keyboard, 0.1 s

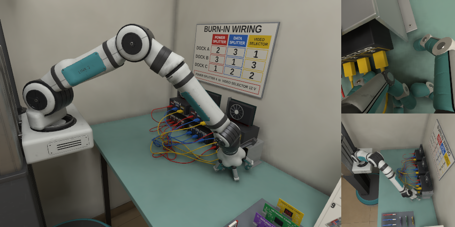R 295 494 696, 36 82 45, -51 58 -63, 39, tips 0 28 100, 50 -16 147, 16 22 108, -16 22 108, -50 -16 147. Base. Camera 1305, 2 36 93, 100 -6 0

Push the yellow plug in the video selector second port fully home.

> d1 x1 little 0 -1 0
